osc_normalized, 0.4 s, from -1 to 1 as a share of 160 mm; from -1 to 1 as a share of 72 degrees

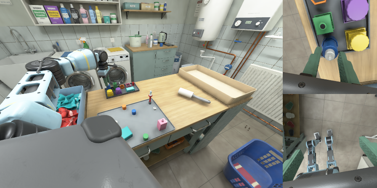R 388 -191 343, 0 0 -100, 0 -100 0, 110. L 415 716 79, 0 0 -100, -71 -71 0, 33. Base. Head 47 38. Camera 177 63 471, 53 58 -62, 73 -68 0

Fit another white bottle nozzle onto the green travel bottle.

[0.000, 0.000, 0.000, 0.000, 0.000, 0.000, -1.00, 0.037, -0.199, 0.202, 0.001, 0.000, 0.020, 0.40, 0.000, 0.000, 0.000, 0.000, 0.000]
